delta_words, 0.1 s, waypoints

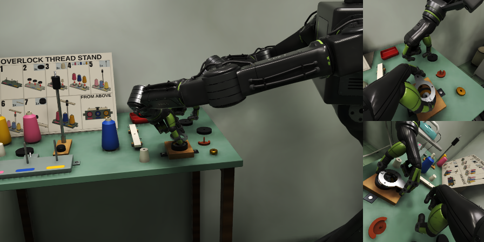R -2 471 1285, -9 100 -2, -98 -9 -16, 17, tips 17 25 106, 17 70 108, 7 43 75, -10 40 66, -22 39 60. L -13 479 1167, 50 87 3, 3 1 -100, 68, tips 15 -8 125, 24 -92 127, 6 -90 126, -10 -43 56, -22 -42 51. Base. Camera 1332, 0 34 94, 100 1 0

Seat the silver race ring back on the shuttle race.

R up 1 open 1t500500500i500500500m500500500r500500500l501500499 L left 1 down 6 tipleft 1 close 14t500485499i499501500m501512500r500500500l500500500 B500500500
